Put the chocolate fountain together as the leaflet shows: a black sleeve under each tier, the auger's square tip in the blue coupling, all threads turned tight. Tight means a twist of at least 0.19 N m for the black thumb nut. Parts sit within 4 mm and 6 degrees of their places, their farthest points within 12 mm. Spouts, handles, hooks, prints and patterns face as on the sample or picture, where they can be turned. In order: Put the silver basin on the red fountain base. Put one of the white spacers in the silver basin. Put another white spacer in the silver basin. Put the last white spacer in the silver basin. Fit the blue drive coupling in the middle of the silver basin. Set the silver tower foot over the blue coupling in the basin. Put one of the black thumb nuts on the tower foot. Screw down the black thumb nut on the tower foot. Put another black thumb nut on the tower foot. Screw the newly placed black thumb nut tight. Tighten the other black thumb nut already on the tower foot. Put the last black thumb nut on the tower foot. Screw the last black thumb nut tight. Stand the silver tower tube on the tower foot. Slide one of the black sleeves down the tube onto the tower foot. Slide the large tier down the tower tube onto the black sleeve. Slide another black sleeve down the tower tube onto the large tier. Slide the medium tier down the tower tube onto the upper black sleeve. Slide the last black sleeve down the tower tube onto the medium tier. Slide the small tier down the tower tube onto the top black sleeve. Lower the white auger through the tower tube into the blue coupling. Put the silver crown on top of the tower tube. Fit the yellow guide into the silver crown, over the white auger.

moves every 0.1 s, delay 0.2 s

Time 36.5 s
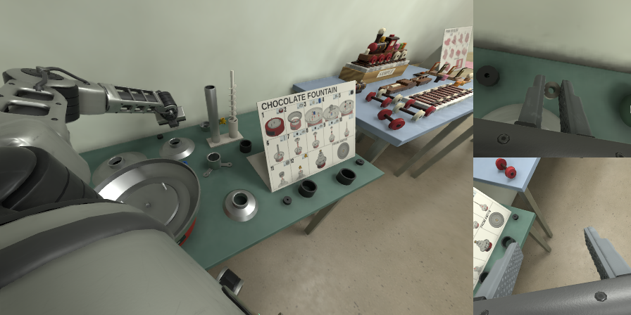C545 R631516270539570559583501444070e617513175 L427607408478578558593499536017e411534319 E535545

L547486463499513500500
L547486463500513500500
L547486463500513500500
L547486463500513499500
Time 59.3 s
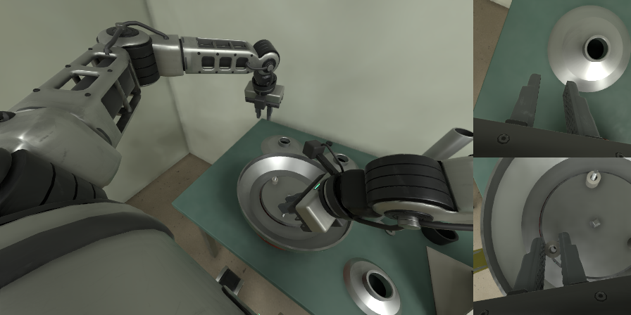C545 R529586292467587537575500567017e605509239 L526578376514594531591500458027e451521333 E535545

hold
hold
R500505500501500500500
R500511501
R499514500
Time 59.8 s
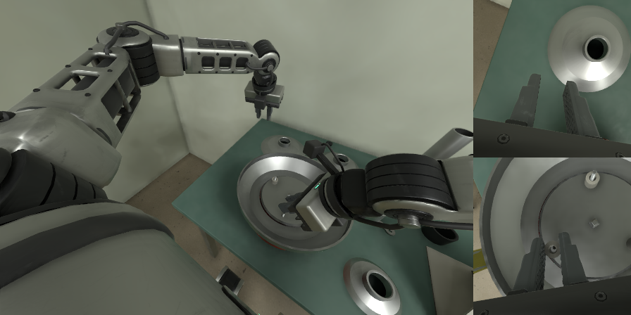C545 R529586292467587537575500567017e605509239 L526578376514594531591500458027e451521333 E535545

R500513500
R500513500e500507504
R500513500e498507505
R500513500e499508504
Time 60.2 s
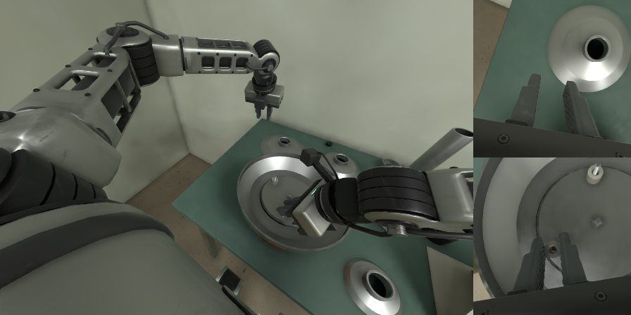C545 R529591293467587538575499567017e605513241 L526578376514594531591500458027e451521333 E535545

R500511500
R500507500
hold
hold
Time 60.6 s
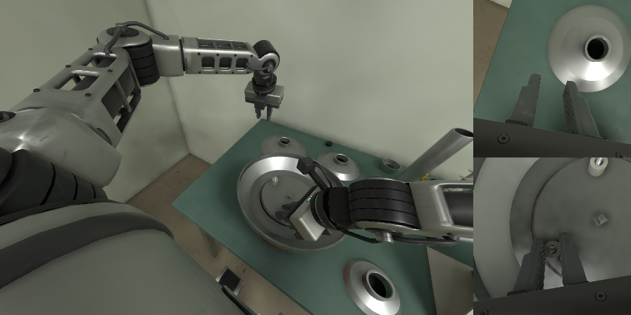C545 R529597293467587538575499567017e605516243 L526579376514594531591500458027e451521333 E535545

hold
R500502500500500500521
hold
hold
hold
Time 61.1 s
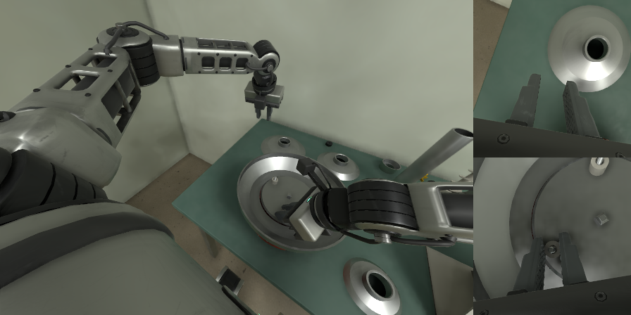C545 R529597293467586538575499567019e605517243 L526578376514594531591500458027e451521334 E535545

R502494498
R506484494
R512477493499500500500
R519475497498500499500 L500500500
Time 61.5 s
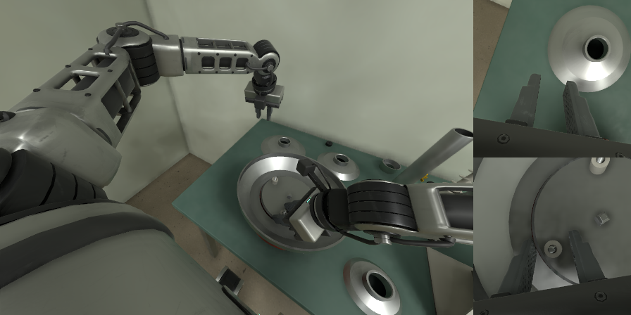C545 R529597292467587538575499567038e605516242 L526578376514594531591500458027e451521333 E535545

R527477507497500497500
R537481519495500495500
R544483528494500495500
R548483532493500494500
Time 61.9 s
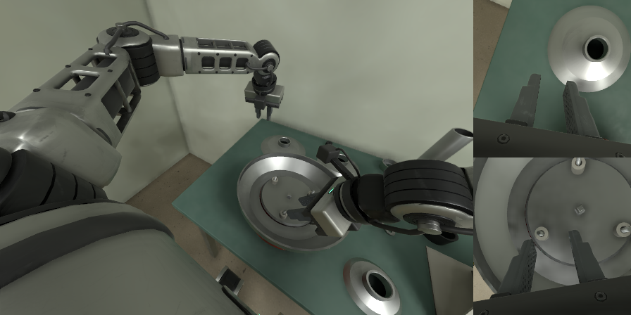C545 R537587292469588536575499566038e608508234 L526578376515594531591500458027e451521334 E535545

R550485533492500493500
R550488534492500493500e494502512
R550496533493500493500e491505517
R549506533493500493500e489512522
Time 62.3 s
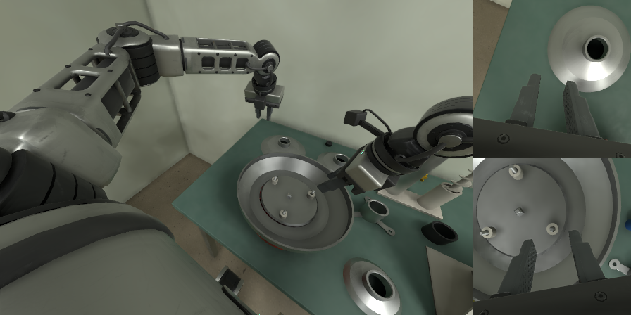C545 R558579305477594526575500566038e609508233 L526578376514594531591500458027e451521334 E535545

R545521530494500494500e488519525
R538536525495500495500
R530546520496501495500
R523551517497501496500
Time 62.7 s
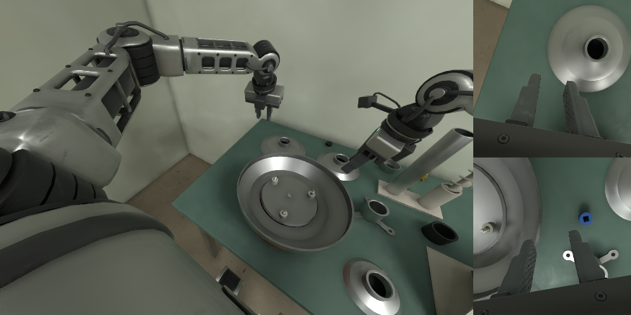C545 R578582319485598516575501566038e604513242 L526579376514594531591500458027e451521333 E535545

R515546512499500497500
R507537507500500498500
R502523504
R501511502
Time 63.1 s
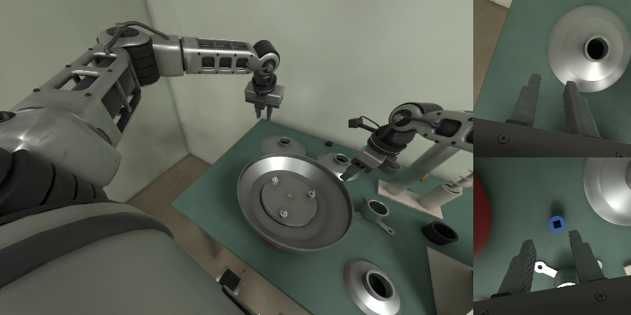C545 R588601325490599511575501566038e599527250 L526579376514594531591500458027e451521333 E535545

hold
R500500500
hold
hold
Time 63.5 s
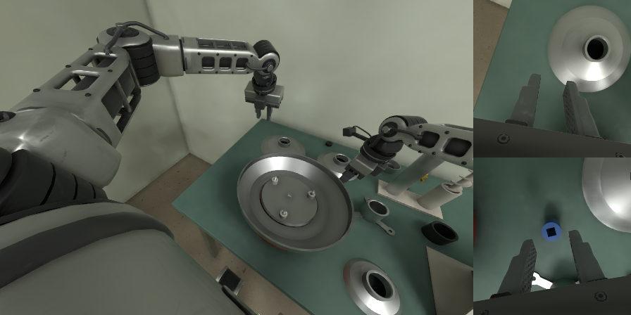C545 R589607327491599511575500566038e598531252 L526578376514594531591500458027e451521334 E535545

R499509500
R498517501499500500500
R498523501
R499523502
R498521501
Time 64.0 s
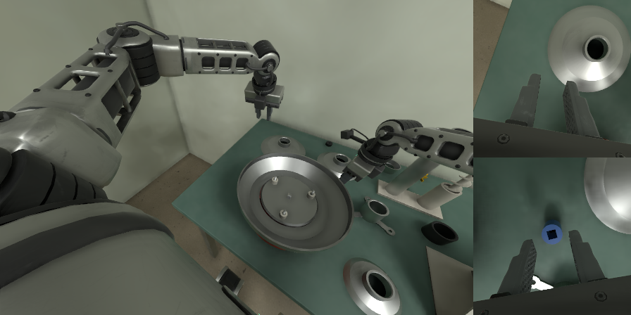C545 R588611327491599511575500566038e597533253 L526578376514594531591500458027e451521334 E535545

R499516501
R500509501
hold
hold
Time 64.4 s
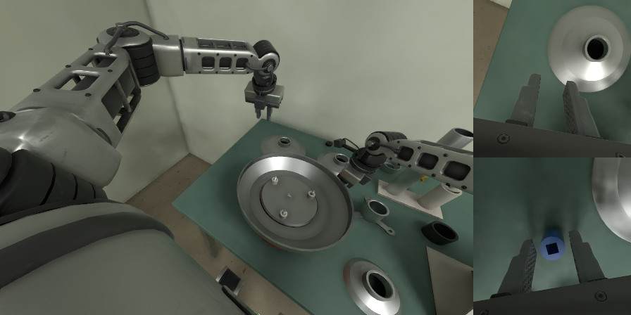C545 R588619327491599510575500566038e594539255 L526579376514594531591500458027e451521333 E535545

hold
hold
R500500500500500500462
hold
hold
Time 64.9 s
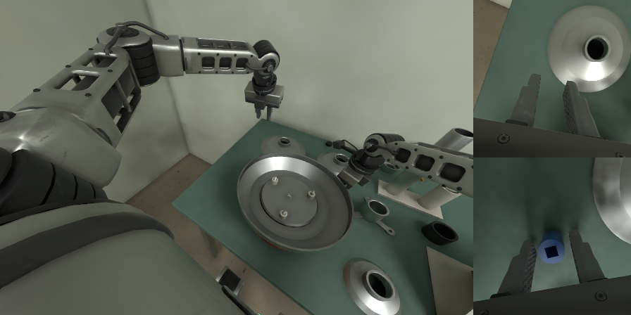C545 R588620327491599510575500566038e594539255 L526578376514594531591500458027e451521333 E535545

hold
R500498500
R500489500
R499478500
R497466499500499500500
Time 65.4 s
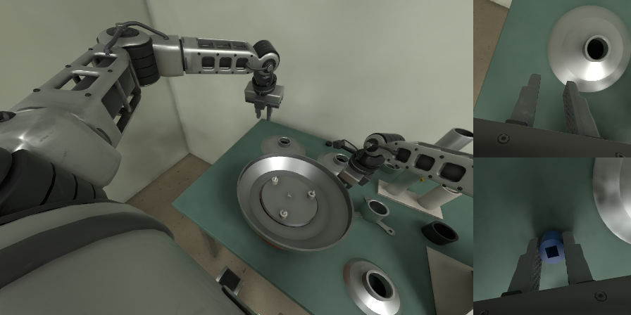C545 R587620327491599510575500566024e594539255 L526579376514594531591500458027e451521333 E535545

R494456497
R490449495500498500500e507465493
R485447493500497500500e504462493
R480448491499496500500
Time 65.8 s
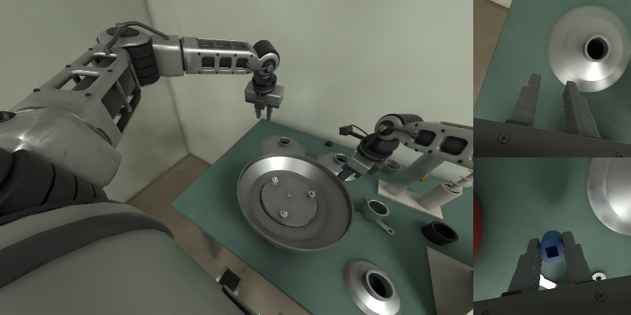C545 R586604327491599511574500567024e597530253 L526579376514594531591500458027e451521333 E535545

R474452489499495500500
R466461485500494501500
R459472482500493501500
R453484479499491500500
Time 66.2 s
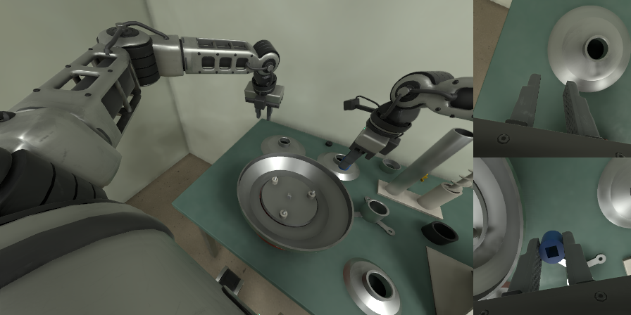C545 R576582323491599510570499572024e598515249 L526578376514594531591500458027e451521333 E535545

R449495478499490500500
R447503477500490500500
R449508478500491501500
R457516481500492501500
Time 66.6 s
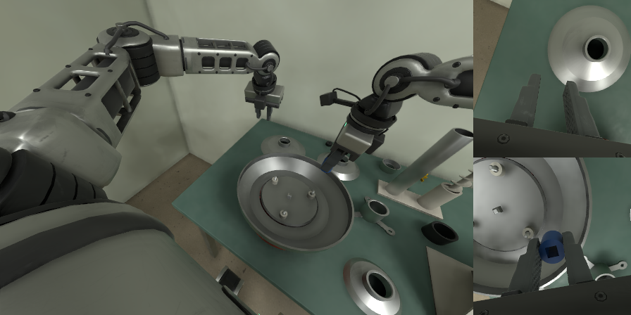C545 R556577313489599508560500580024e597507247 L526578376514594531591500458027e451521333 E535545

R466523485499494500500e488502511
R479524491500496500500
R490520496
R497512498
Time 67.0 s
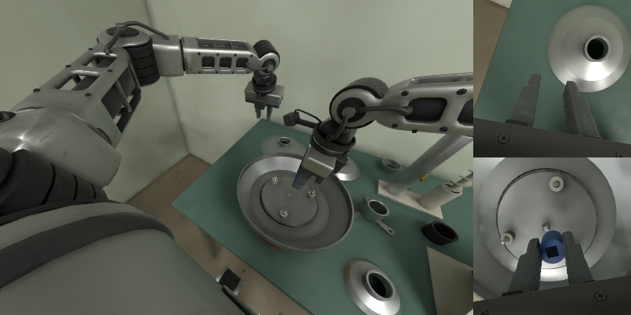C545 R539584306489599506551500586024e592507251 L526578376514594531591500458027e451521333 E535545

R499505499
hold
hold
R501505501499499500500
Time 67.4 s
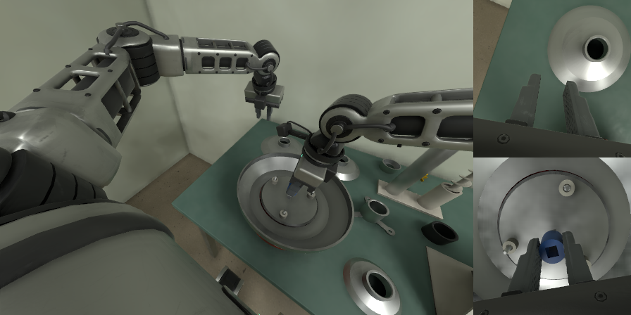C545 R537589305488599507550500587024e591509253 L526578376514594531591500458027e451521333 E535545

R500510501
R500513501
R500513500
R500513500
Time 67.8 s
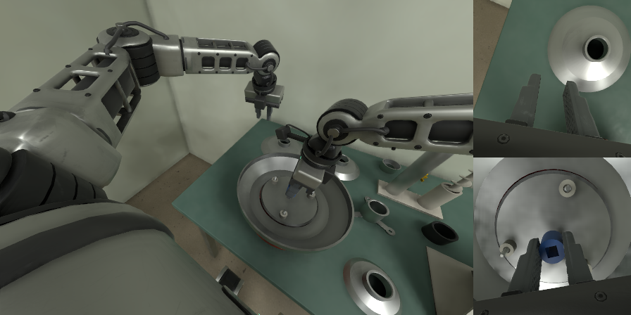C545 R537591305488599506549501587024e591510254 L526578376514594531591500458027e451521333 E535545

R500513500
R500515500
R500516500
R500514500
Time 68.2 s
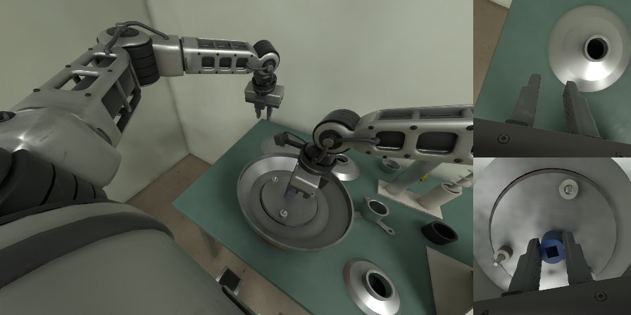C545 R537596305488599506549500587024e590513255 L526578376515594531591500458027e451521334 E535545

hold
hold
hold
R500507500
R500502500
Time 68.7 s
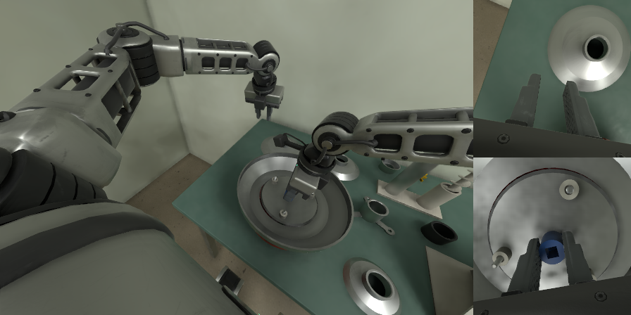C545 R537596306488599507549500587025e590513256 L526578377515594531591500458027e451521334 E535545

R500501500
hold
hold
hold
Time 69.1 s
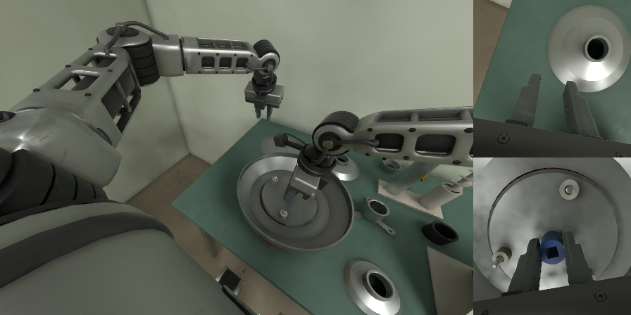C545 R537596305488599507549500587024e591513255 L526578376514594531591500458027e451521334 E535545

R500501500500500500540
R500501500500500500540
R500500500499500500532
hold
R500498500
